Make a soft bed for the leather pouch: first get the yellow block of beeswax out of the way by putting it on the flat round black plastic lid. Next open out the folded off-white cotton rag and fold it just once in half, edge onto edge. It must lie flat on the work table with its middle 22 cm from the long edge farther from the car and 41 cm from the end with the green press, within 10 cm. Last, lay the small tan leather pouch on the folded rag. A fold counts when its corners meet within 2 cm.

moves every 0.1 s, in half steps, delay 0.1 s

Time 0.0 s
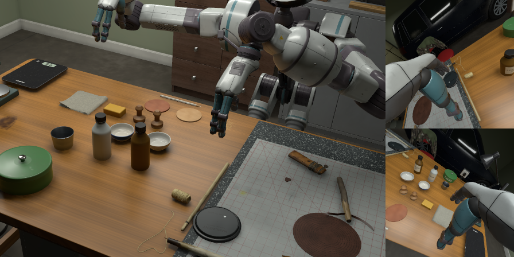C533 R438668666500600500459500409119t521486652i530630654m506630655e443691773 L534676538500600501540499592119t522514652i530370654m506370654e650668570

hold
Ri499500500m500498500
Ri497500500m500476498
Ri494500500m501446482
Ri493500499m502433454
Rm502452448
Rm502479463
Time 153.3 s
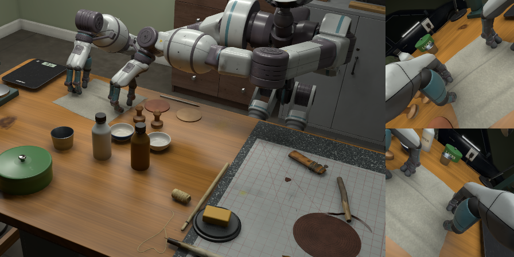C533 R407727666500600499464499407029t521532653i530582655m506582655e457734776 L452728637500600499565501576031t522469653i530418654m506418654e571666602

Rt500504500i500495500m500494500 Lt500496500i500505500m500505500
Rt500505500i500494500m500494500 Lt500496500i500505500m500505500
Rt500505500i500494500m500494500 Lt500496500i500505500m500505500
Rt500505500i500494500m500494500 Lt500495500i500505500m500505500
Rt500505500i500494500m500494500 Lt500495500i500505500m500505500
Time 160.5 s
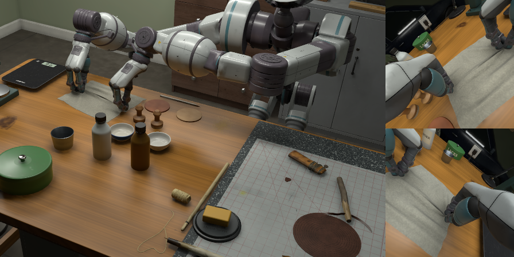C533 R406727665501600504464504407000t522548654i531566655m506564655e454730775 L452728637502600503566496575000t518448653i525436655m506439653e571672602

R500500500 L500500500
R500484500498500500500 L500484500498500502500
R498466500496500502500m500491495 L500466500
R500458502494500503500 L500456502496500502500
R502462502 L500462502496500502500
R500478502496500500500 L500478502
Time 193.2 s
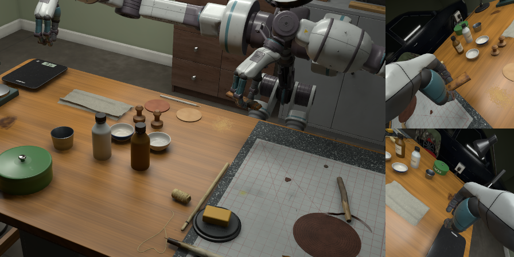C533 R382681668500600500475500403020t521537653i530578654m506578655e443680774 L551688588501600500574499567026t521465653i529419654m505418654e681655576

L396500547e384482488
L396502547e385478496
L398502547e388480502
L398498547e386482508
L398500547e391486511
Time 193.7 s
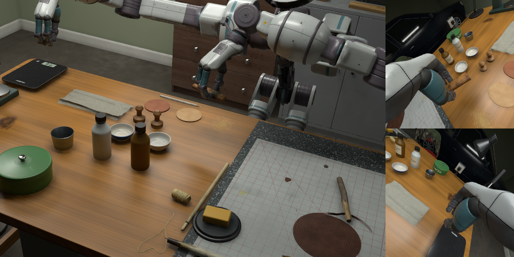C533 R382681668500600500475500403020t521537653i530578654m506578655e443680774 L524688600501600500574499567026t521465653i529419654m505418654e650649574

L398502545e393486517
L398502545e396490521
L396500547e392492527
L396500547500502502500e395492533
L396500547e399494537
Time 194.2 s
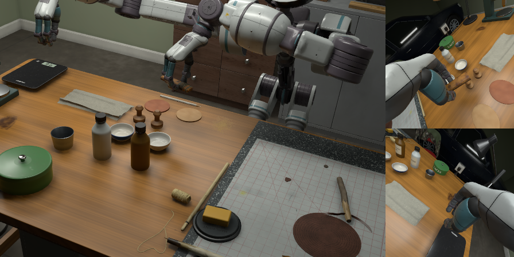C533 R382681668500600500475500403020t521537653i530578654m506578655e443680774 L498688613501600500574499567026t521465653i529419654m505418654e620646579

L398500545e400494543
L398500545e405490548
L398502545e412466560
L398502545e412466566
L398502545e410484566
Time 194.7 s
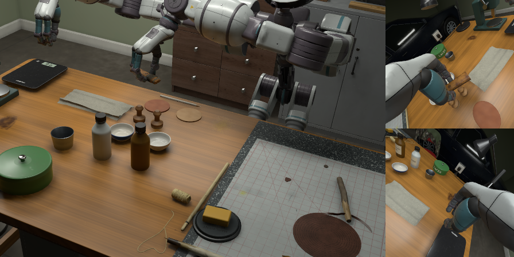C533 R382681668500600500475500403020t521537653i530578654m506578655e443680774 L470689625501600501574499567026t521465653i529419654m505418654e594642592

L400518545e412510562
L404532540e416522559
L413554535e425534552
L421566532e435540547
L438578527e443558534
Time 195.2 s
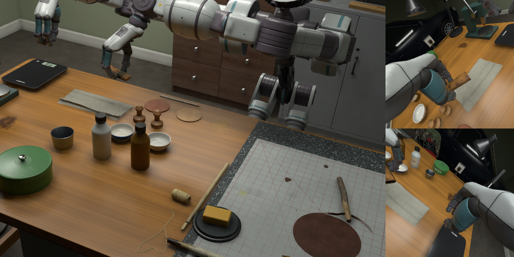C533 R382681668500600500475500403020t521537653i530578654m506578655e443680774 L445695636501600501574499567026t521465653i529419654m505418654e572644609

L454578519e456562523
L471566509
L483548506
L492524503
hold
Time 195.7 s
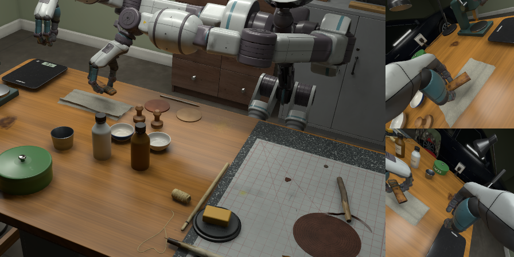C533 R382681668500600500475500403020t521537653i530578654m506578655e443680774 L434712641501600500574499567026t521465653i529419654m505418654e561656615

hold
hold
hold
hold
L500522500
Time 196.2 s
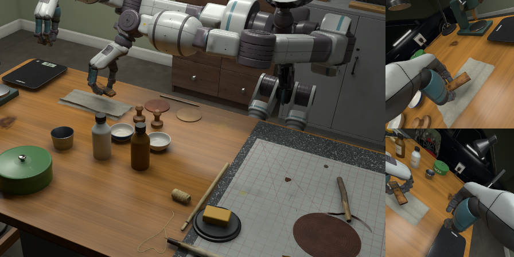C533 R382681668500600500475500403020t521537653i530578654m506578655e443680774 L433713641500600500574500567026t521465653i529419654m505418654e561657615

L500542500
L500550500
Re502500500 L500542498e497532494
L500536500e499544492
L502530500e497536494
